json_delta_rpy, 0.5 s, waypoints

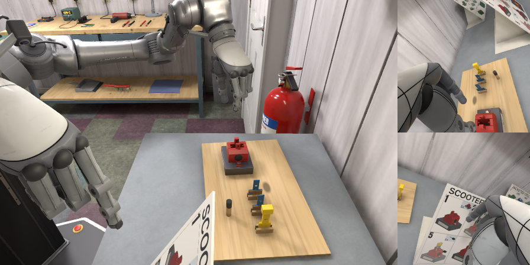R 634 -67 279, 0 0 -100, 100 0 0, 74, tips 9 -10 133, 17 112 134, 7 47 80, -11 44 71. L 651 358 199, 2 -3 -100, -83 56 -3, 21, tips 14 -25 134, 16 -76 136, 6 -47 80, -11 -44 71. Camera 866 -167 507, -42 70 -58, 88 48 -4

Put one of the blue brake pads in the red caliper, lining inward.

{"right": {"position": {"x": -0.4, "y": -0.6, "z": -0.2}, "rotation": {"roll": 0.0, "pitch": 0.1, "yaw": 0.0}, "thumb": {"thumb_x": 0.0, "thumb_y": 0.2, "thumb_z": 0.1}, "index": {"index_x": -0.1, "index_y": 0.1, "index_z": 0.0}, "middle": {"middle_x": 0.0, "middle_y": 0.0, "middle_z": -0.1}, "ring": {"ring_x": 0.6, "ring_y": -0.6, "ring_z": 0.2}}, "left": {"position": {"x": 86.0, "y": -69.9, "z": -56.1}, "rotation": {"roll": -0.5, "pitch": -2.0, "yaw": -17.3}, "grip": 0.02, "thumb": {"thumb_x": 1.2, "thumb_y": -16.0, "thumb_z": -3.2}, "index": {"index_x": 2.5, "index_y": 17.3, "index_z": -4.3}, "middle": {"middle_x": 0.6, "middle_y": 0.1, "middle_z": -3.2}, "ring": {"ring_x": 0.0, "ring_y": -0.3, "ring_z": -3.1}}}
